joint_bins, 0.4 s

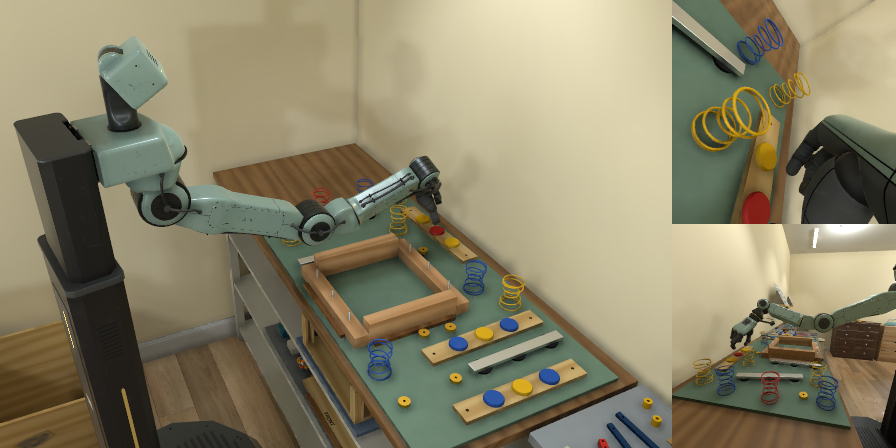R joints 9 59 49 29 -77 -78, 896 -32 81, 35 -18 -92, 46 89 0, 39, tips 19 16 139, 20 96 140, 8 52 89, -13 48 80. Torso joints 505. Camera -312 -1288 1112, 48 71 -52, 83 -56 -1

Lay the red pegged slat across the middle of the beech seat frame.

132 139 92 140 145 95 85 128 128 128 128 128 128 128 128 128 128 128 128 128
